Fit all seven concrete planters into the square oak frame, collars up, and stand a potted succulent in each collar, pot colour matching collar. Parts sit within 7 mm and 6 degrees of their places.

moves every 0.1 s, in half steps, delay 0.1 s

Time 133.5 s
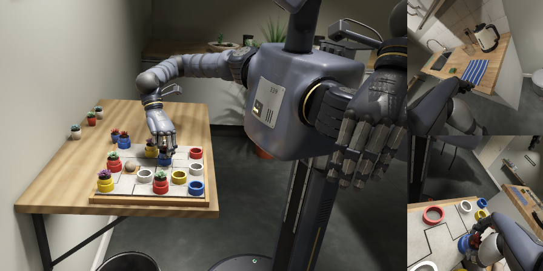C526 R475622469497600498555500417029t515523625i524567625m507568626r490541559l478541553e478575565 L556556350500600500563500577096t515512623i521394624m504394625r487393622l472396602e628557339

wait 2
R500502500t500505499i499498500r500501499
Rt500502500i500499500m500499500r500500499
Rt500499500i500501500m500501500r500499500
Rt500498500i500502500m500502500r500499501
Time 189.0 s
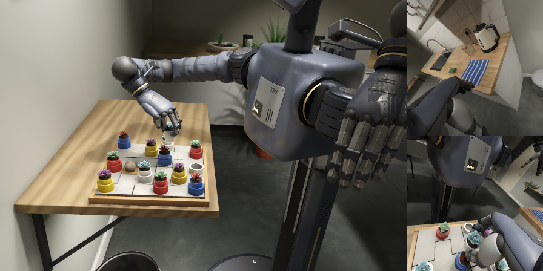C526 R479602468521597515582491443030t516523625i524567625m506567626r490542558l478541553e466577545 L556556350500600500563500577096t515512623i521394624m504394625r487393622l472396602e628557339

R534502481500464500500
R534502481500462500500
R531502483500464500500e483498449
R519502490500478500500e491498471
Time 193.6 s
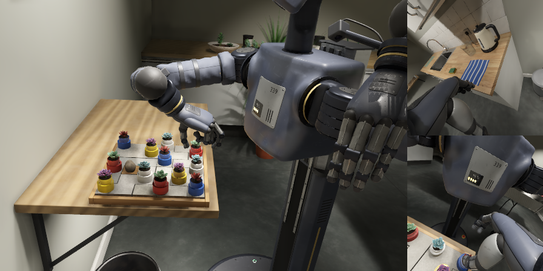C526 R502596434509597522599490502058t515510625i524583626m506583626r490540566l478539559e458572497 L556556350500600500563500577096t515512623i521394624m504394625r487393622l472396602e628557339

R505474397e525464403
R505474397e533460403
R505474401e538442412 Le498502498
R506476407e543426422
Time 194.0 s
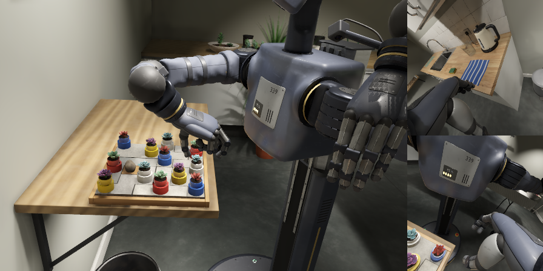C526 R504589409509597522599490502058t515510625i524583626m506583626r490540566l478539560e466559470 L556556350500600500563500577096t515512623i521394624m504394625r487393622l472396602e627557339

R503480425e542438436
R501486448e536462453
R499492470
hold
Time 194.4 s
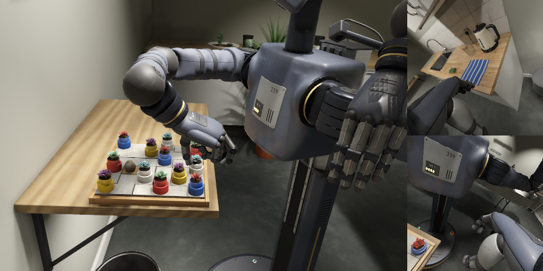C526 R505585397509597522599490502058t515510625i524583626m506583626r490540566l478539560e473550460 L556556350500600500563500577096t515512623i521394624m504394625r487393622l472396602e628557339

hold
hold
hold
hold
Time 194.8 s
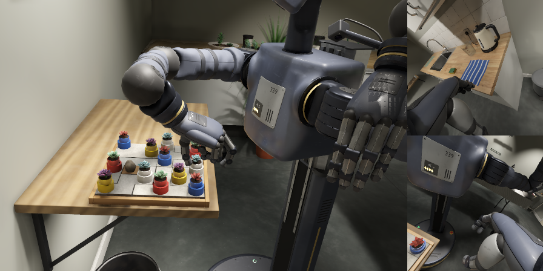C526 R505585396509597521600490502058t515510625i524583626m506583626r490540566l478539560e474549459 L556556350500600500563500577096t515512623i521394624m504394625r487393622l472396602e627557339

hold
hold
hold
hold
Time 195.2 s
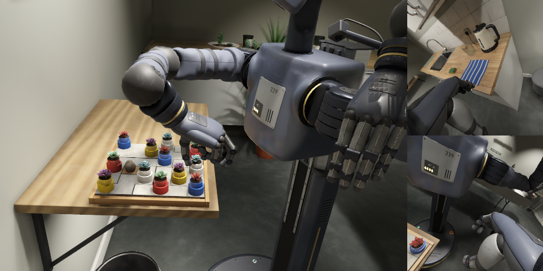C526 R505585396509597521600490502058t515510625i524583626m506583626r490540566l478539560e474550459 L556556350500600500563500577096t515512623i521394624m504394625r487393622l472396602e627557339

hold
hold
hold
hold
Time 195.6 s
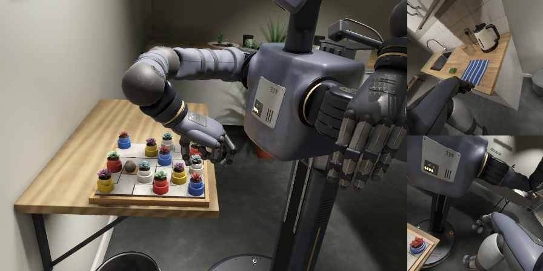C526 R505585396509597521600490502058t515510625i524583626m506583626r490540566l478539560e474550459 L556556350500600500563500577096t515512623i521394624m504394625r487393622l472396602e627557339

done
